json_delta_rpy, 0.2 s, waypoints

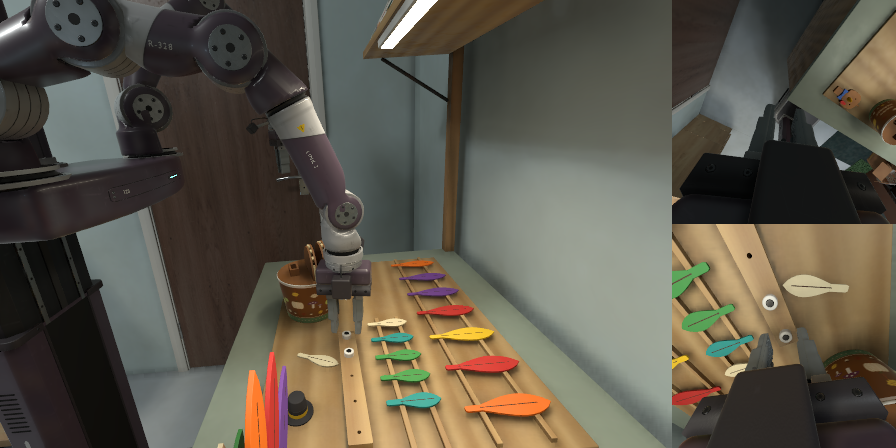R 494 -105 55, -1 0 -100, -98 19 1, 33. L 345 414 290, 1 0 -100, 39 -92 0, 24. Base. Camera 474 -621 413, 2 96 -30, 100 -5 -6

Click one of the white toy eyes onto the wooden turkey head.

{"right": {"position": {"x": 0.5, "y": 0.7, "z": -12.3}, "rotation": {"roll": 0.0, "pitch": -0.2, "yaw": 0.0}}, "left": {"position": {"x": -0.1, "y": 0.0, "z": 0.0}}, "base": {"forward": 0.0, "left": 0.2, "turn_left": 0.0}}
